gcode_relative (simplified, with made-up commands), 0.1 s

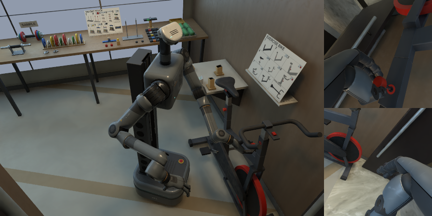R 266 -501 894, 0 0 -100, 96 29 0, 96, tips 17 -13 122, 29 106 123, 6 107 125, -18 107 121. L 635 -28 836, 84 54 2, -47 71 52, 19, tips 17 -32 123, 25 -68 125, 6 -67 125, -14 -62 121. Base. Camera 420 -1100 2011, -25 70 -66, 95 32 -3

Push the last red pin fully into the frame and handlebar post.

T2 G91 G1 X2.2 Y1.7 Z-0.1 A0.0 B0.0 C0.0 S4.2
